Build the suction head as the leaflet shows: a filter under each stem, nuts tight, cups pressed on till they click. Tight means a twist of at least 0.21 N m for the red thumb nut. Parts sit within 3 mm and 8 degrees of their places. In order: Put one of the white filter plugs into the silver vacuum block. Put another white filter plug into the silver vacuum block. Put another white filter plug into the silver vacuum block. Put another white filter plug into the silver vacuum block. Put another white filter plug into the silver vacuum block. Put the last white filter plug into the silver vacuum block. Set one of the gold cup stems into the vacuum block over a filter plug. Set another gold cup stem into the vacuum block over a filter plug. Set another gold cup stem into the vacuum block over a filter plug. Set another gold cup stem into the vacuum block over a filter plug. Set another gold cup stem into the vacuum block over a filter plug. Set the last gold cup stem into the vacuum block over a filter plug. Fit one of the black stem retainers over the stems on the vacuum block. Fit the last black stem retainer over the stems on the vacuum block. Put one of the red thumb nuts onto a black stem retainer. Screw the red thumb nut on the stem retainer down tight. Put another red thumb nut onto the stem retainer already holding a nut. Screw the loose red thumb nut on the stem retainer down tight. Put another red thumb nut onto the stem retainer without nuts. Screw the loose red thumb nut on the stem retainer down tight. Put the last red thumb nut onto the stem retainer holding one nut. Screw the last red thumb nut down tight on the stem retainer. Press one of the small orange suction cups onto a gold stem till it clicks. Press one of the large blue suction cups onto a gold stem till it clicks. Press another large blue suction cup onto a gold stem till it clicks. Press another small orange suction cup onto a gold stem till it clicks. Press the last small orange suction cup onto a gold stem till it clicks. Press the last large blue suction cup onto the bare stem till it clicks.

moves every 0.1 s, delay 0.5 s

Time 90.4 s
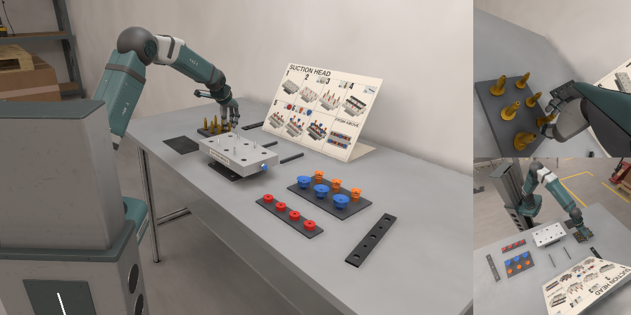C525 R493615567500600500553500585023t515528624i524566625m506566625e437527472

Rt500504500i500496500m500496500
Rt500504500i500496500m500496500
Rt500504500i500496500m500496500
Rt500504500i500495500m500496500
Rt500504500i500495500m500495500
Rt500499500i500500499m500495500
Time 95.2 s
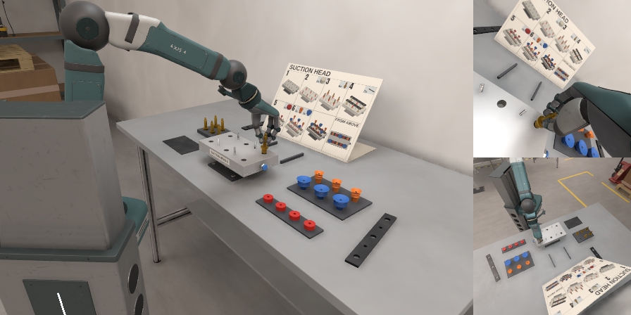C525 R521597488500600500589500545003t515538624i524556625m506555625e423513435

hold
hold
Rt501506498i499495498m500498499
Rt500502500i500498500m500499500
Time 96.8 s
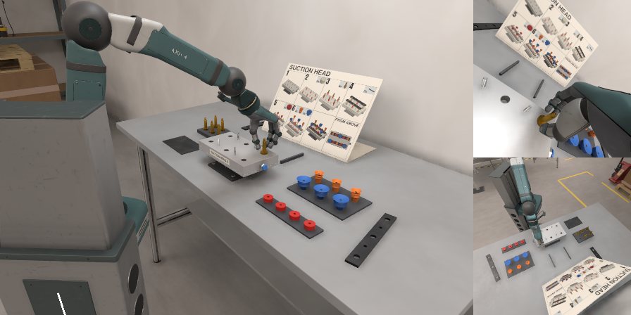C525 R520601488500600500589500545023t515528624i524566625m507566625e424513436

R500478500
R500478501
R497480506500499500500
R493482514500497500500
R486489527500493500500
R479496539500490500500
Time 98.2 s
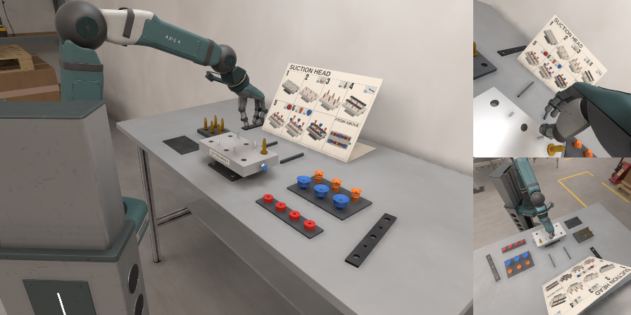C525 R509589510500600499579500562023t515528624i524566625m507566625e421512438

R473510548501490500500
R473511548501490500500
R474513546501491500500
R476516542500492500500
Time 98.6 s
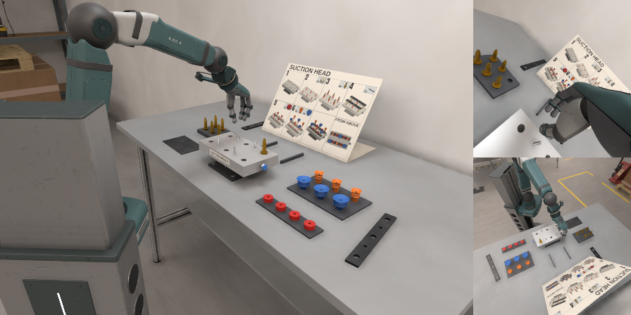C525 R499593529500600499568501574023t515528624i524566625m507566625e425514445

R482519530500495500500
R489518517501497500500
R494511508501499500500
hold
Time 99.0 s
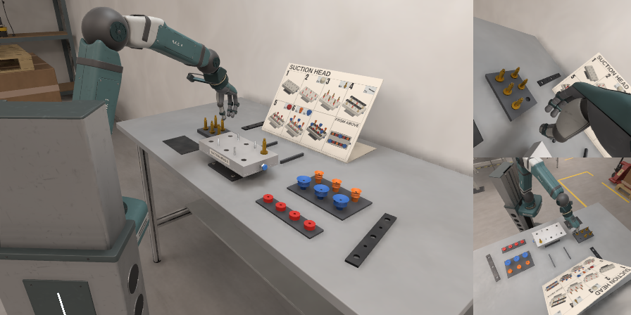C525 R489597548500600500556500583023t515528624i524566625m507566625e428517455

R499501501
hold
hold
R500507500
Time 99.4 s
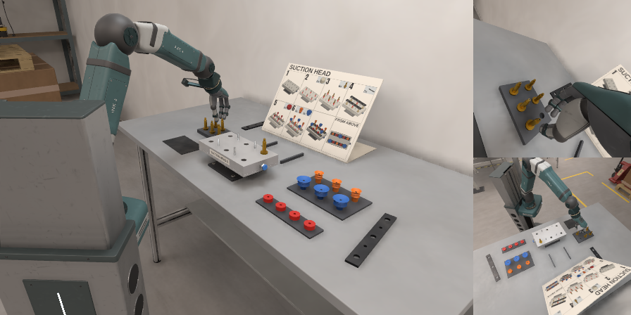C525 R483604559500600500550500587023t515528624i524566625m507566625e430520461

R500515500
R499520500
R499519500
R500516500
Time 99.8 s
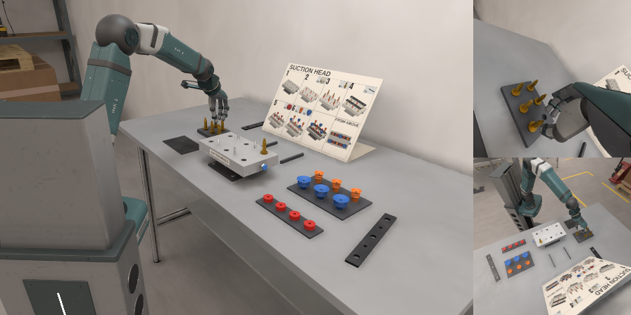C525 R482604559500600500550500586023t515528624i524566625m507566625e430520461

R500513500
hold
hold
R500500500
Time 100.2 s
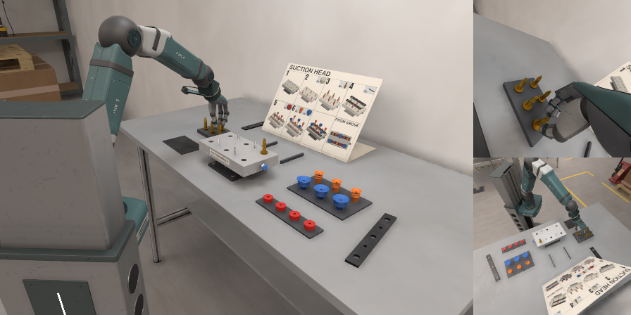C525 R482611559500600500550500586023t515528624i524566625m507566625e431521463

hold
Rt500505500i500496500m500496500
hold
Ri499496500m500496500
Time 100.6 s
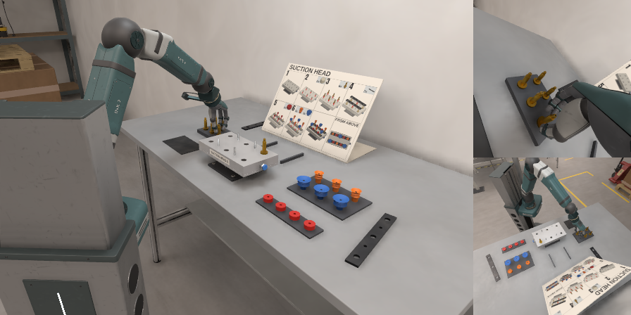C525 R482615559500600500550500586023t515528624i524566625m507566625e432522465

Rt500504500i499496500m500496500
Rt500504500i500496500m500496500
Rt500504500i500496500m500496500
Rt500504500i500496500m500496500
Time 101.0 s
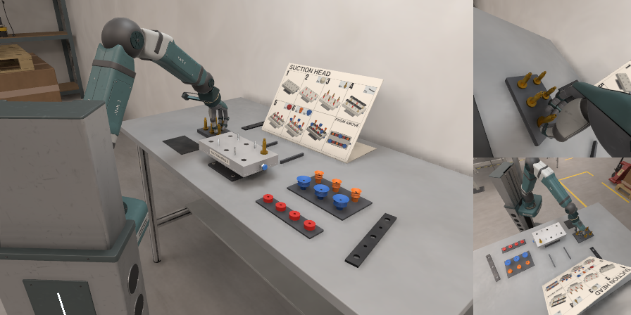C525 R482615559500600500550500586017t515531624i524563625m507563625e432522465

Rt500504500i500496500m500496500
Rt500499500i500495500m500501500
Rt500503499i500499500m500499500
Rt500507498i499499499m499497499
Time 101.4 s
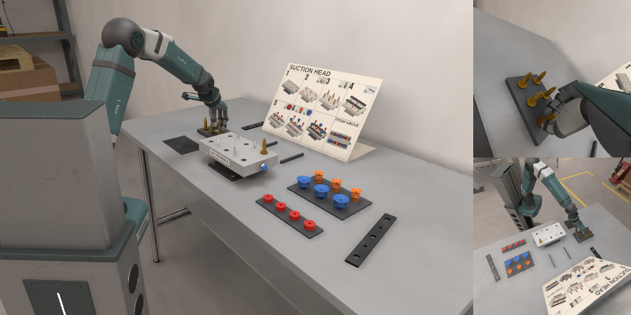C525 R482615559500600500550500586008t515535624i524558625m507559625e432522465

Rt501509497m499496498
Ri499498499
R500498500i499496499m500496498
R500491500
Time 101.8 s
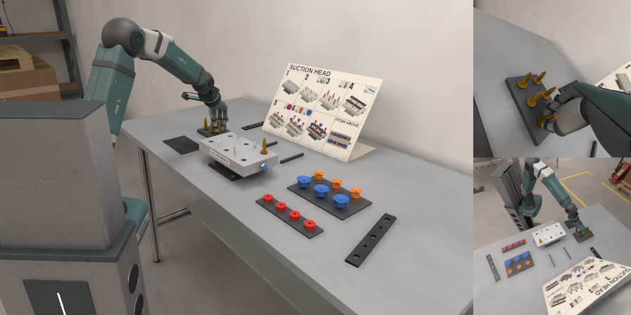C525 R482615559500600500550500586006t515535625i524555626m507558625e432522465

R500482500t500507498
R501477498
R503474495500501500500
R508472484500503500500
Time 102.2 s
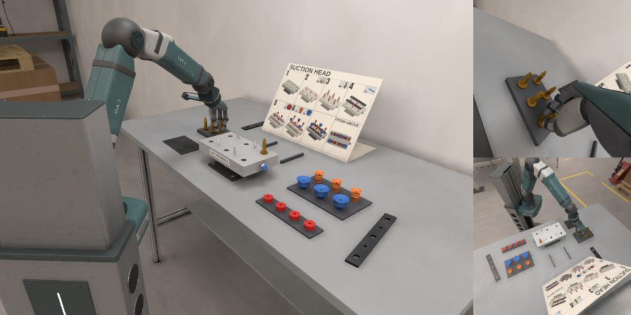C525 R482615559500600500550500586004t516538624i524556625m506557625e432522465

R514470471500505500500
R518473461500507500500
R521476456500508500500t500508497i499496498m500495498
R523480454499509500500t500509497i499495498
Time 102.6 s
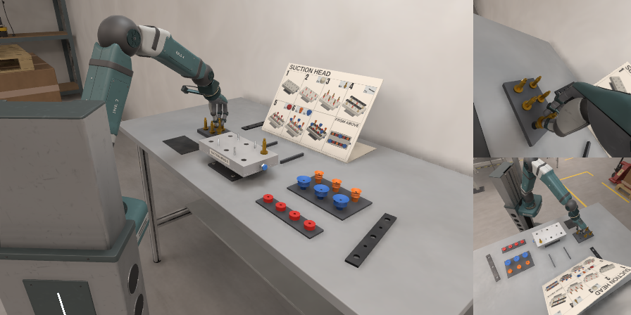C525 R483606559500600500551500586004t515538624i523556626m506557625e430520461

R523482453499510501500t500510497
R524484453499510500500m500495498
R525486452500511500500
R525490450500511500500
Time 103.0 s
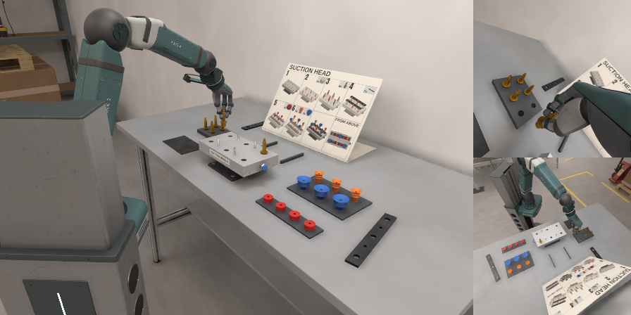C525 R489595544500600501559499581004t515538624i523556625m506557625e426515450

R524495451499511500500
R521508458499510500500
R517520467499508500500
R511523481
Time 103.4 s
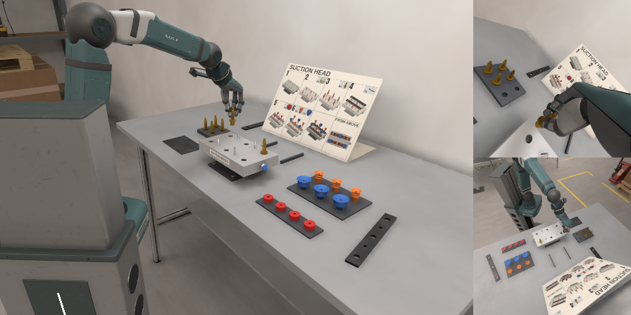C525 R498588525500600501570500571003t515538624i523556625m507557625e421513440

R505519492
R502511497
hold
hold
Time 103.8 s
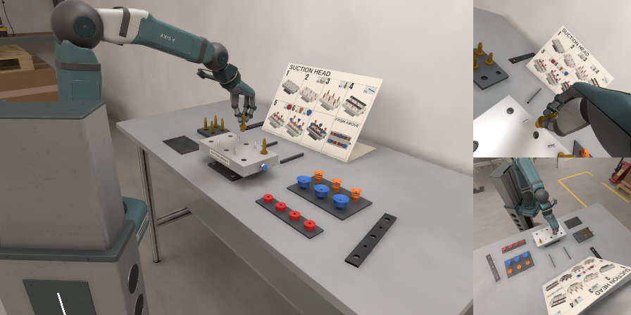C525 R506590508500600501579500561003t515538624i523556625m507557625e419512435

hold
hold
R500501500
R501502500
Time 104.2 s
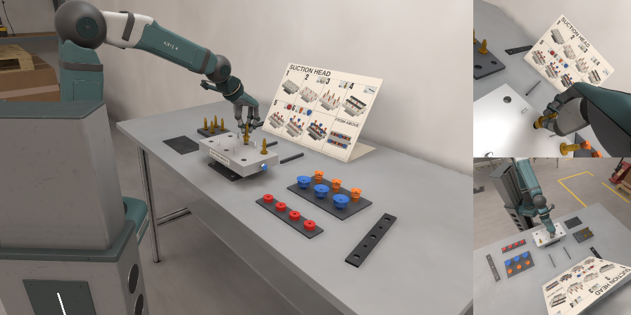C525 R507595506500600500580500560003t515538624i523556625m507557625e420512436

R501504501
R500505501
R499507500
R499508499
R498509499
R498508499
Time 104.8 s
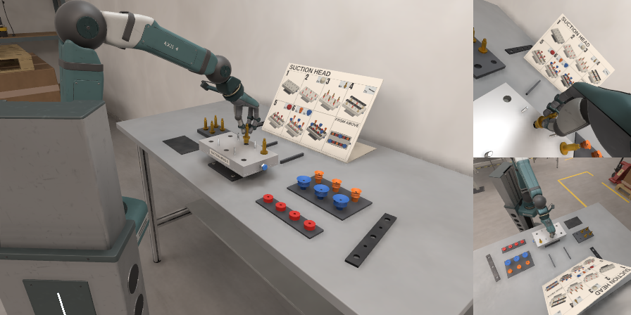C525 R507596506500600500580500560003t515538624i523556625m507557625e421512437

R499505500
hold
hold
hold
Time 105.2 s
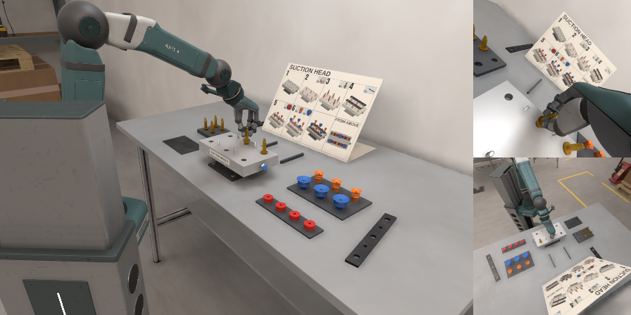C525 R507599506500600500580500560003t515538624i523556625m507557625e421512437

Rt500505499i500497499m500497499
Rt501500500i500499500m500499500
Rt500498500i500502500m500502500
Rt500496500i500504500m500504500
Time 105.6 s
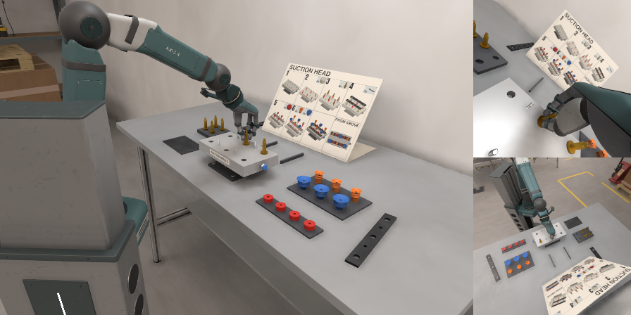C525 R507601506500600500580500560003t515538624i523556625m507557625e422512437

Rt500491500i500510500m500509500
Ri500510500m500509500
Rt500495500i500506500m500505500
Rm500501500
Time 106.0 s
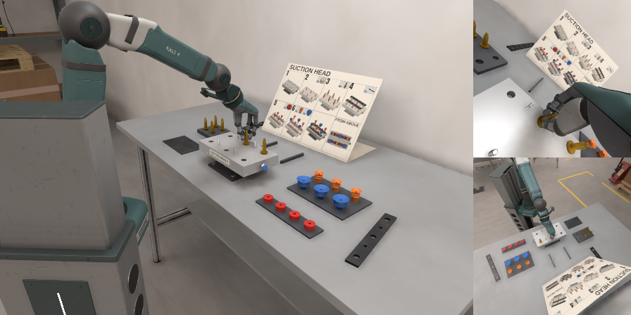C525 R507601506500600500580500560006t516536625i524556625m507558625e422512437

hold
hold
hold
hold
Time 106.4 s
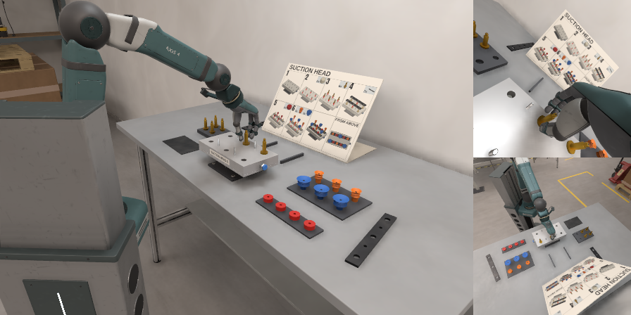C525 R507601506500600500580500560024t515528625i524566625m507567625e422512437

R500492500
R500483500
R499478500
R499478501
R498479508500498500500
R495483518500496500500
R490490533500493500500
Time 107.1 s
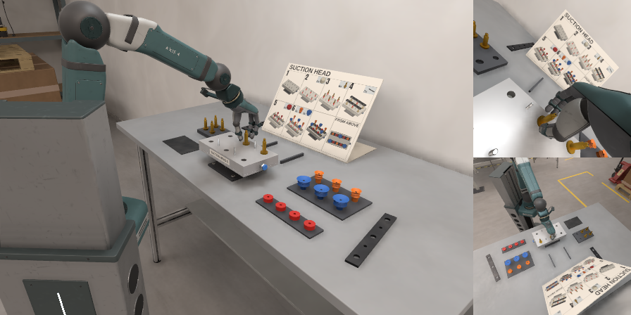C525 R507599506500600500580500560024t516528624i524566625m507566625e420512436

R485498545500490500500
R483504552500489500500
R483507553500490500500
R482508554501490500500
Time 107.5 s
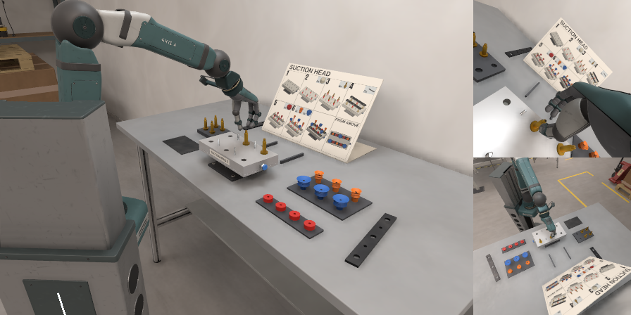C525 R506590508500600500579500562024t515528624i524566625m507566625e419512436

R482509554501491500500
R481509554501491500500
R481510554501491500500
R482511553501492500500
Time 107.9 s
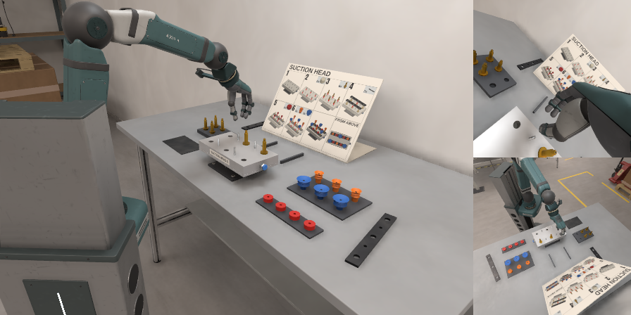C525 R501589526500600499569500572024t515528624i524566625m507566625e425514444

R482512552501492500500
R482515550500493500500
R484517547501494500500
R488519535501496500500
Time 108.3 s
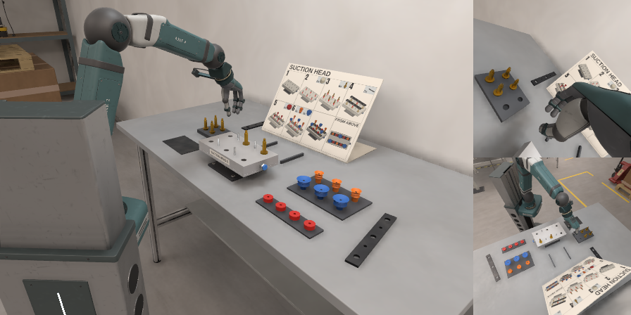C525 R494593548500600500559500581024t515528624i524566625m507566625e430518456

R492519520501497500500
R496512508
R498505503
R499501501
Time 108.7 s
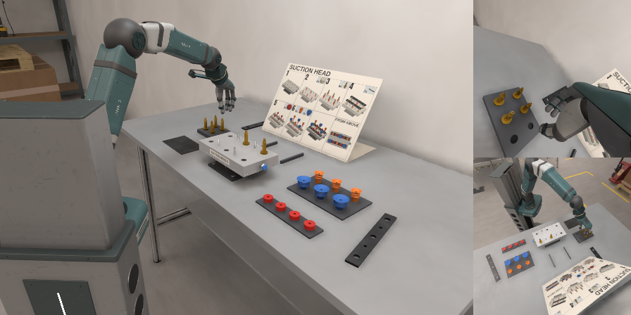C525 R487598569500600499550501587024t515528624i524566625m507566625e434525470

hold
hold
R500507500
R500515500
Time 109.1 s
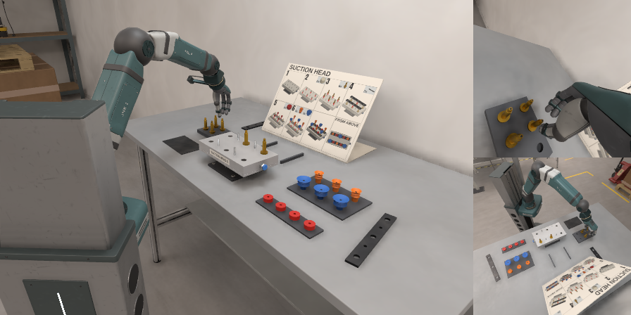C525 R485604577500600500547500588024t515528624i524566625m507566625e435528474

R500520500
R500519500
R500515500
R500512500
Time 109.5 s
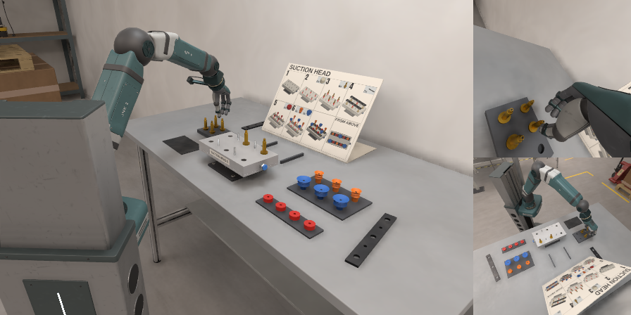C525 R485605577500600500547500588024t515528624i524566625m507566625e435528474

R500507499
hold
hold
hold
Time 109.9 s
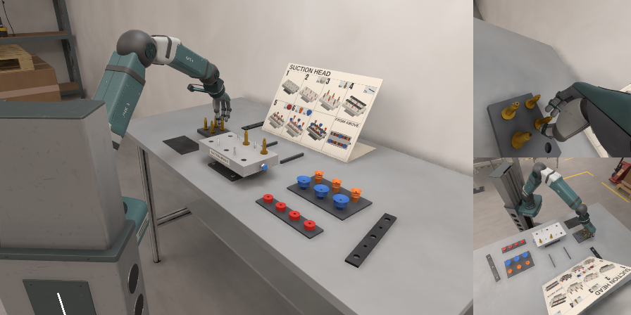C525 R485613577500600500547500588024t515528624i524566625m507566625e436530476

Rt500506500i500495500m500495500
hold
Ri500495500m500495500
Rt500505500i500495500m500495500
Rt499504500i500495500m500495500
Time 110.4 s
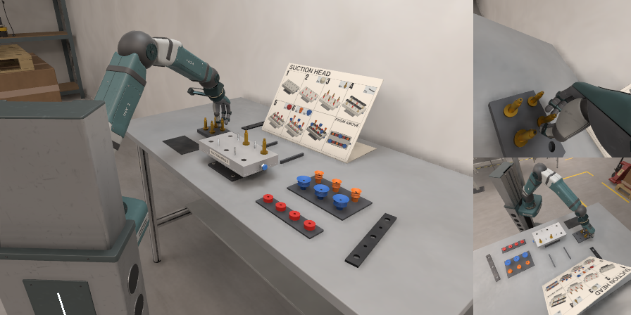C525 R485615577500600500547500588024t515528624i524566625m507566625e436530477

Rt499505500i500495500m500494500
Rt500501500i500494500m500494500
Ri500494500m500500499
Rt500503499i500497500m499498499
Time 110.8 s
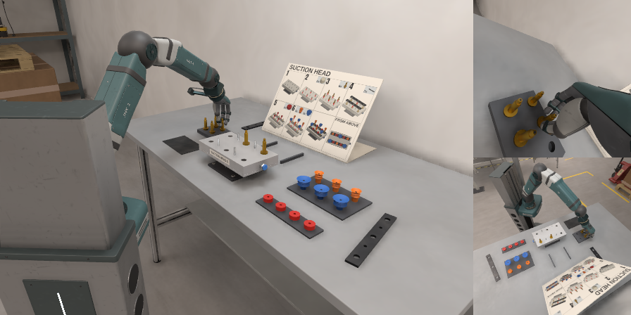C525 R485615577500600500547500588011t516534625i524560625m507560625e436530477

Rt500509498i499499499m499496498
Rt501511497i499499498m499494498
Ri499498498
Rt500509497
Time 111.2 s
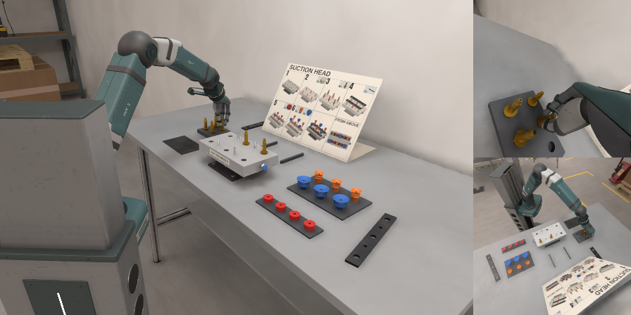C525 R485614577500600500547500588006t515535625i524554626m507556626e436530477

R500499500
R500491500t499508498i499497499
R500483500
R501477497
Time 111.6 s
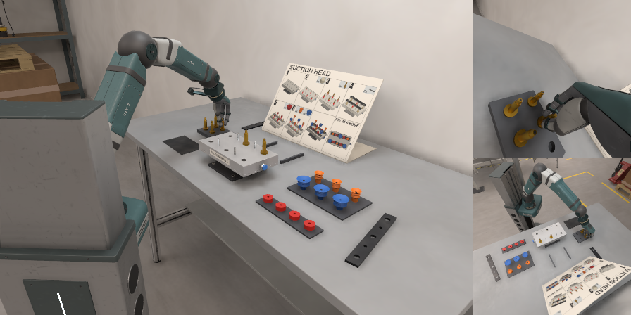C525 R485615577500600500547500588003t516538625i524555625m506556626e436530477

R502476492500501500500
R504475478500502500500
R506477463500504500500
R508479454500506500500
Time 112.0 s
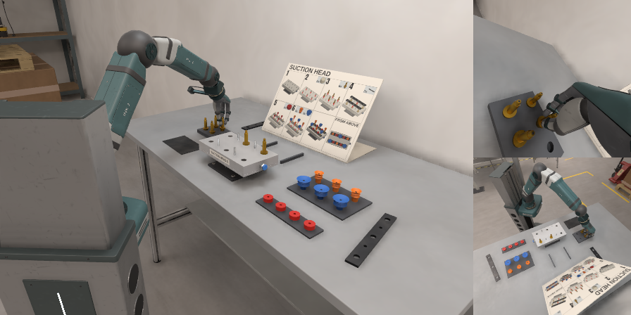C525 R485611577500600500547500588003t516538625i524555625m506556626e436529476

R509482451500506500500t499509497i499496499m500493497
R510484449499507500500t499510496i499495499
R511485447499507500500t499511496
R511487447499508500500
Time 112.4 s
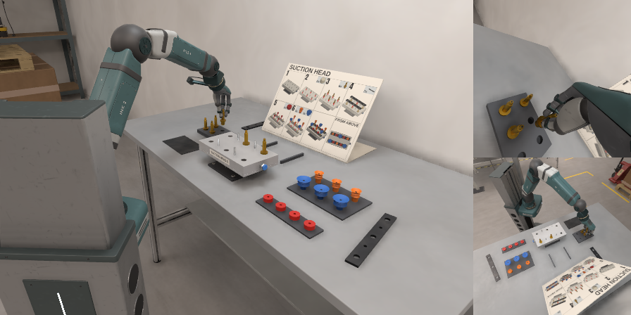C525 R486601568500600500550500587003t516538625i524555625m506557626e433523467

R511489448499508501500i499496498
R510494451499508501500
R509500457499507500500
R507508472499505500500
